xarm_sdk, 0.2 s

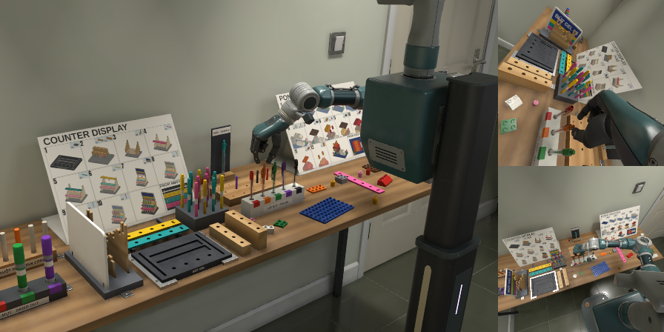R 490 77 169, 11 1 -99, 41 91 5, 8, tips 15 30 125, 15 63 126, 6 44 75, -10 41 66, -21 39 59. Base. Camera -709 1152 785, 71 -60 -37, -64 -77 4
arm.set_servo_cartesian([490.3, 77.3, 169.4, 176.9, 5.6, 155.5])
arm.set_gripper_position(73)
arm.move_thumb(15.2, 30.3, 124.8)
arm.move_index(15.2, 63.1, 125.7)
arm.move_middle(5.9, 43.8, 74.5)
arm.move_ring(-9.8, 40.8, 65.6)
arm.move_little(-21.2, 39.0, 59.4)
base.move(0.0, 0.0, 0.0)

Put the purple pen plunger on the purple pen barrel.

arm.set_servo_cartesian([510.4, 76.6, 176.5, 177.0, 5.5, 155.5])
arm.move_thumb(15.3, 30.4, 124.8)
arm.move_index(15.0, 63.4, 125.7)
arm.move_middle(5.7, 43.8, 74.6)
arm.move_little(-21.0, 39.0, 59.5)
